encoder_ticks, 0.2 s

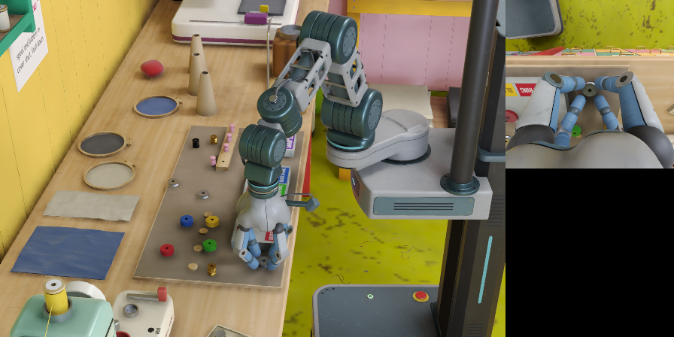R joints -37 -23 23 98 0 59 21, 389 448 31, 0 0 -100, 78 63 0, 30, tips 0 -25 157, 25 0 158, 0 25 158, -25 0 158. Torso joints 531. Base. Camera 366 1797 1096, 3 -84 -54, -100 -2 -1
1623,1784,2311,3163,2051,2719,2290,30,0,-25,157,25,0,158,0,25,158,-25,0,158,531,0,0,2048

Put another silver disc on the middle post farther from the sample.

1623,1784,2311,3163,2051,2720,2290,20,0,-21,158,20,0,158,0,19,158,-20,0,158,531,0,0,2048
